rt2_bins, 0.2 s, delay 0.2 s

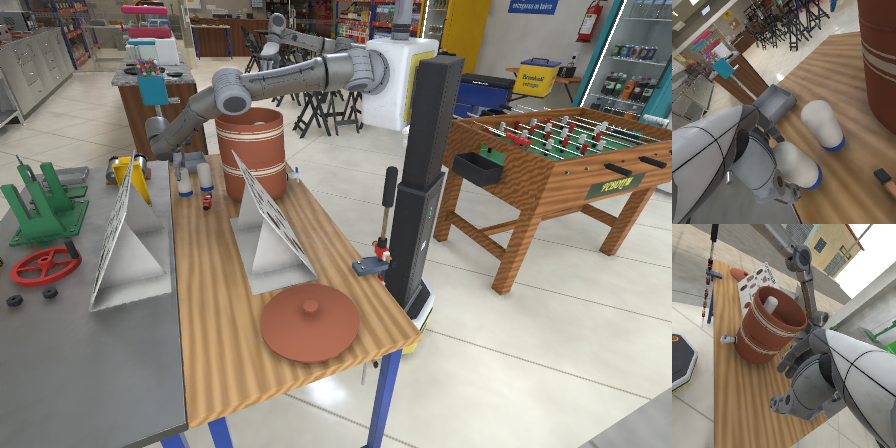R 645 18 1189, 0 0 -100, -27 96 0, 36, tips 14 25 134, 25 77 136, 6 77 136, -11 43 71. L 698 524 895, 0 0 -100, -71 70 0, 45, tips 12 -9 134, 16 -93 135, 7 -47 80, -11 -43 71. Base. Camera -479 1245 1481, 44 -72 -54, -84 -54 4

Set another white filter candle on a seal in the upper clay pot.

0 128 128 128 128 128 128 166 128 128 128 128 128 128 128 128 128 128 128 128 128 128 128 128 128 128 165 128 127 128 128 131 128 128 128 128 128 128 128 128 128 128
